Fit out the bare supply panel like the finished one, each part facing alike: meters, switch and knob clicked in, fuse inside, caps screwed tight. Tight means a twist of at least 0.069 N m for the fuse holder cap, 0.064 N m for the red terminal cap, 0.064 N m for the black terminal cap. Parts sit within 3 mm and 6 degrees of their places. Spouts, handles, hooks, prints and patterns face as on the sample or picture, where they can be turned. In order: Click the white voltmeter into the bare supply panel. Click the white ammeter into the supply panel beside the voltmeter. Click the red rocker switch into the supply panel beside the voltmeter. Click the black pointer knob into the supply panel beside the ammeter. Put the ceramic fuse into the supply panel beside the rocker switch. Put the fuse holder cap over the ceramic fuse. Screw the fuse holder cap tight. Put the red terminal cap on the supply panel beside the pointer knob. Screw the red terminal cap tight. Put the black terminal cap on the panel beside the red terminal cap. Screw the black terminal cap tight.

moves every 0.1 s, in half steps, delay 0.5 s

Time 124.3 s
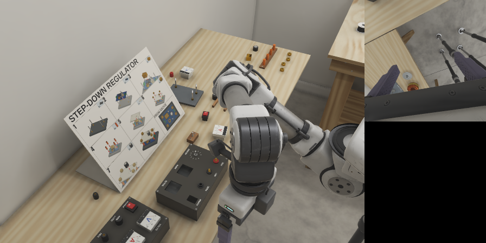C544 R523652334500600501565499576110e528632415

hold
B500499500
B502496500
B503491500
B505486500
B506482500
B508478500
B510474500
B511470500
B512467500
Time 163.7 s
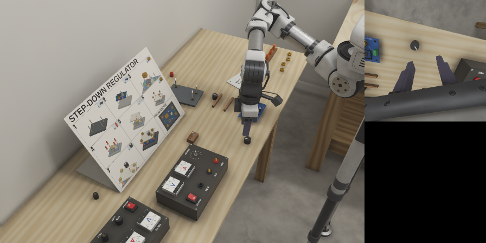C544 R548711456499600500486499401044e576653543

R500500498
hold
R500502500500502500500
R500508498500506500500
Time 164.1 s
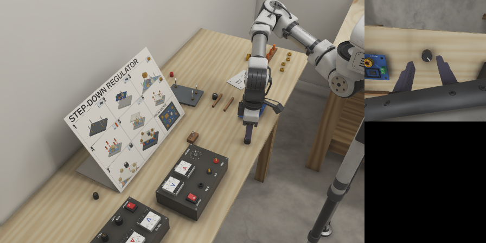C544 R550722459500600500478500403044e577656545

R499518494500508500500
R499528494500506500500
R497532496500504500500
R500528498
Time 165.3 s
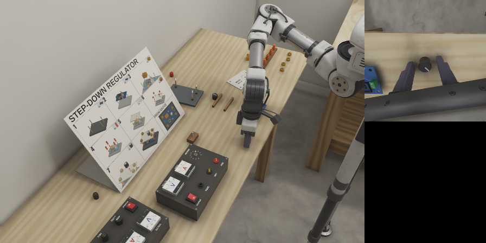C544 R550731458500600500473500404044e574659543

R500500500500500500468
hold
hold
hold
R500484500
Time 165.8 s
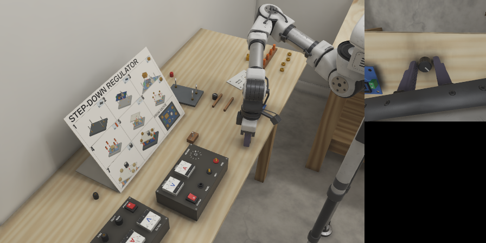C544 R550731458500600500473500404023e574659543

R500466500
R500438500e511480504
R498418498500502500500
R486410493500508500500
R468418482500516500500
R437438464500528500500e464478456
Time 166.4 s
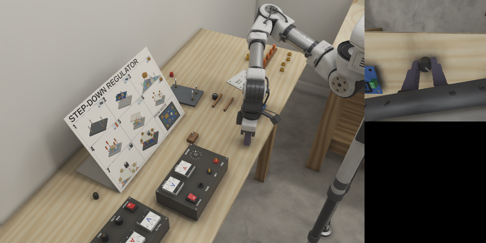C544 R550727458500600500473500404023e575657543

R412460449500538500500e438506439
R393482438500548500500e429510425
R385496436500552500500
R385502436500552502500
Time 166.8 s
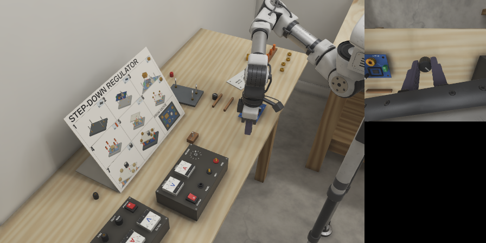C544 R547710456500600500467500406023e576650541

R389504439500550502500
R407508448498546502500
R428514460498538502500
R452520475500526502500
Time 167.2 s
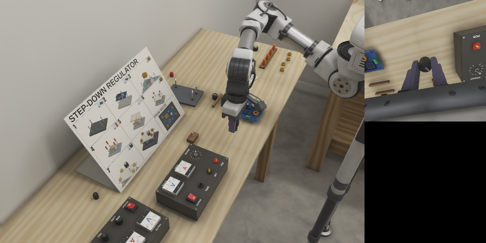C544 R526704445501600500439501421023e562650526

R470524486500514502500
R486518493
hold
R500500500
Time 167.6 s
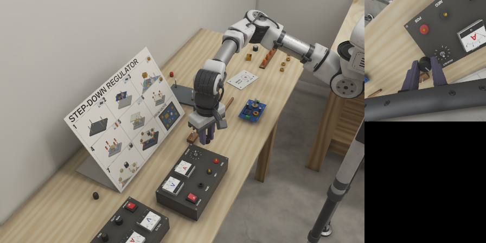C544 R508705435501600500418501442023e554650510

hold
hold
R500502500
R502506502
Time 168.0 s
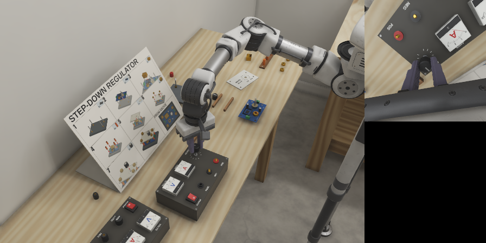C544 R503709432500600500413500450023e552652507

R502510502
R500510500
R500512500
R500512500
R500512500
R500512500
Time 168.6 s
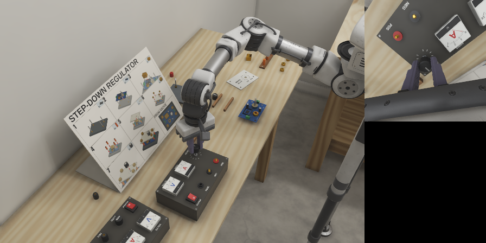C544 R503710432500600500414500450023e552652507

R500512500
R500512500
R500512500
R500514500
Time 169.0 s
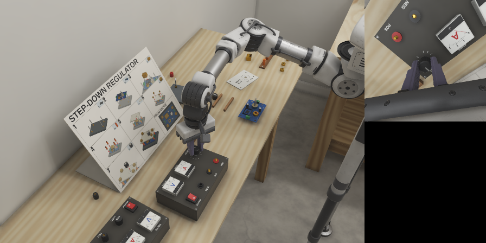C544 R503713432500600500414500450023e552653507

R500500500
hold
hold
R500502500
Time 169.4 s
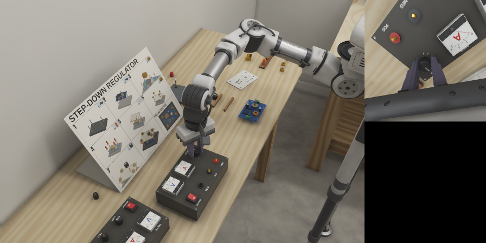C544 R503714432500600500413500450023e551654507

hold
hold
R500510500
R500518500
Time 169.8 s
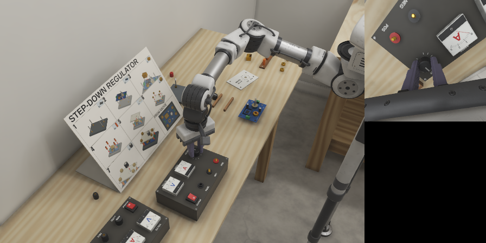C544 R503714432500600500414500450023e552654507

R500526500
R500532500
R500532500
R500532500
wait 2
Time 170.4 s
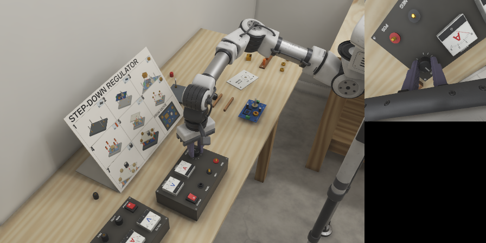C544 R503714432499600500413499450023e551654507

R500516500
R500504500500500498510
R500500500
hold
R500500500
hold
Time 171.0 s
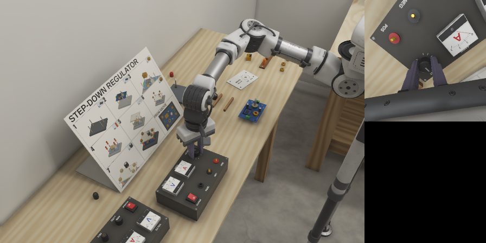C544 R503715432499600500414499450023e551654507

hold
R500498500
R500486500
R500474502
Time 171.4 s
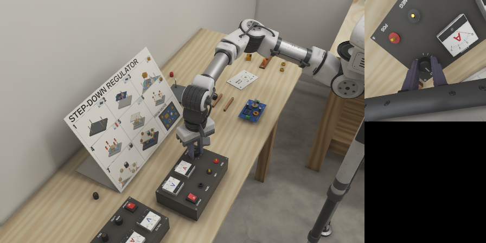C544 R503715432500600500414500450033e551654507

R499466513500498500500
R498468529500496500493
R497478562500494500500
R497488593500492500500
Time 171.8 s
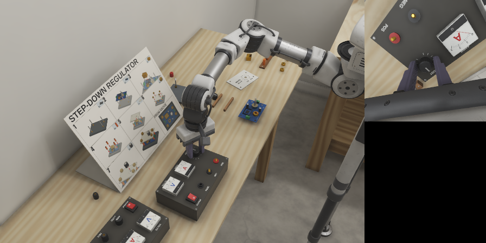C544 R503713432500600500414500450033e552654507

R495502611500490500500
R495516611502488500500
R496536589502490500500
R498550560500494500500
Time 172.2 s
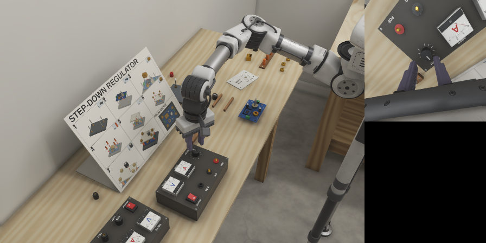C544 R503707438500600500415500447033e554651512

R498550529500496500500
R498538511
R500520500
hold
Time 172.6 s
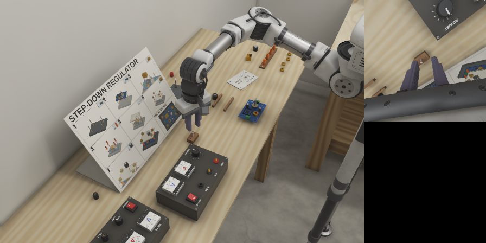C544 R502712461500600500419500441026e562652527

hold
R500512500
R500526500
R500532500
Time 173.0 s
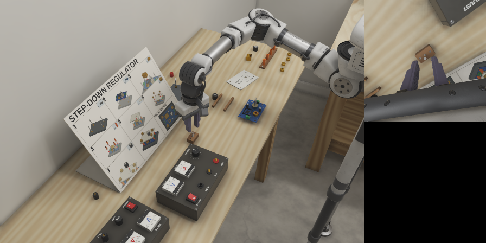C544 R501718464500600500420500440026e563656530

R500528500
R500518500
hold
hold
R500498500500500500474
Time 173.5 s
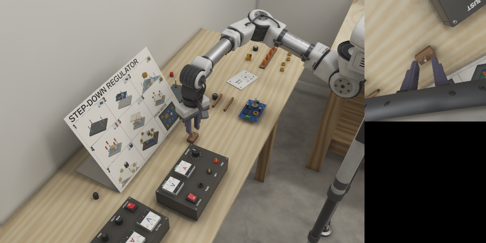C544 R502722464500600500420500440026e562658530

hold
hold
hold
hold
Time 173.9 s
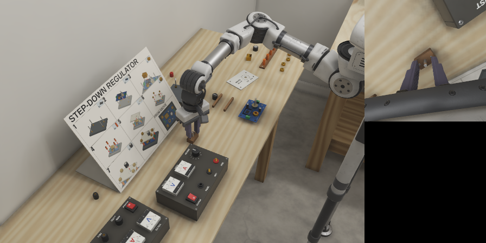C544 R502725464500600500420500440026e562659530

hold
hold
hold
hold
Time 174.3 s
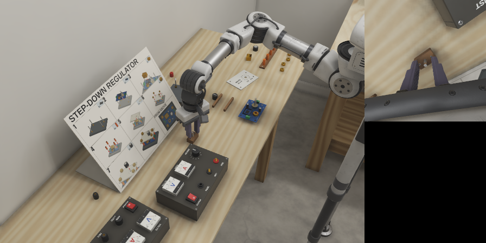C544 R502725464500600500420500440006e562659530

hold
R500486500
R500468500
R498442500
R500422498500498500500
R502414481500486500500e498470482
R504422458500470500500
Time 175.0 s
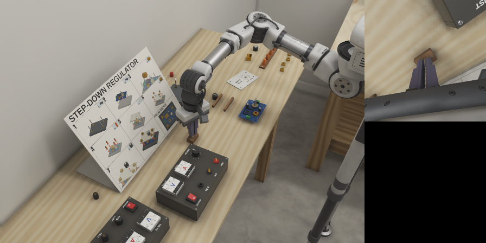C544 R502723464500600500420500440005e562659530

R505444427502452500500
R508464400502436500500
R508484382500422500500
R509496376500412500500
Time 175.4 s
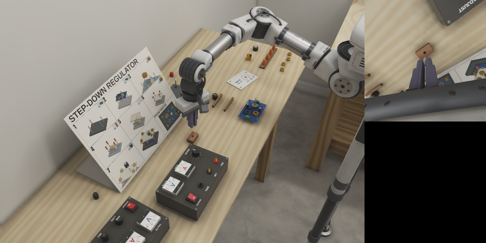C544 R502707461499600500424499435005e563652528

R508502374500408500500
R509500376500408500500
R508502382500412500500
R508506392498416502500
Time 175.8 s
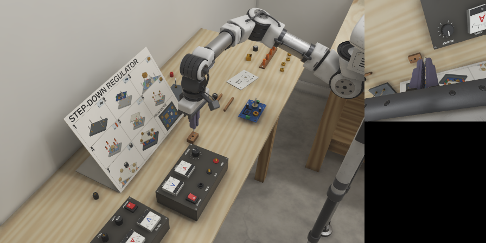C544 R503700440500600500464500407005e556651515

R508514411498428502500
R506520431500442500500
R503526456500462500500
R501528477500482500500
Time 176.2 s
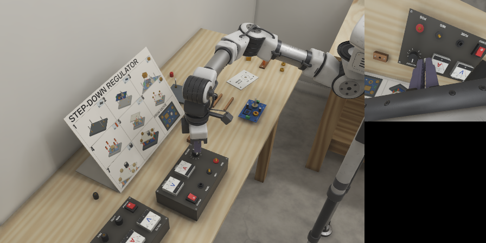C544 R505701418501600501521501402005e548654495

R500518492
hold
R500500500498500500500
hold
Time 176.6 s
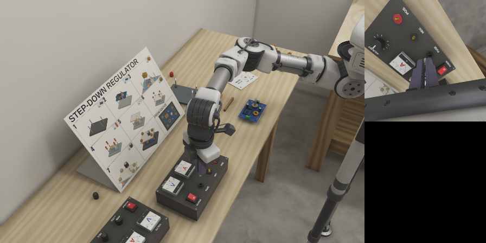C544 R506704403500600501560500420005e546657482

R498500500500500500500
hold
R500500500
hold
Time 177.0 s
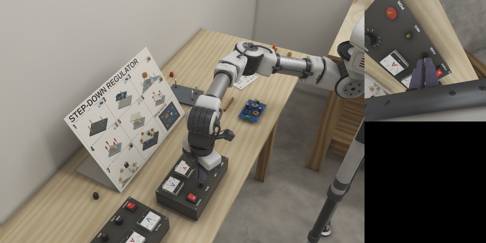C544 R506707401500600500562500421005e545659481

R500502502
R500504500
R500508500
R500512500
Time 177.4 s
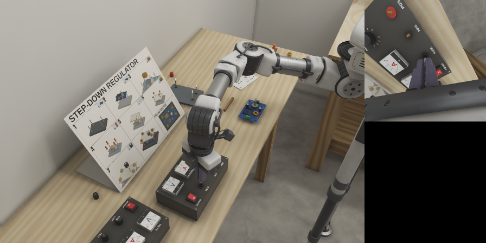C544 R506707402500600500562500421005e545659481

R500514500
R500512500
R500512500
R500512500
R500512500
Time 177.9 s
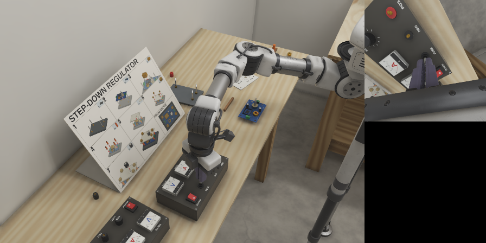C544 R506708402500600500562500421005e545659482

R500512500
R500512500
R500512500
R500512500
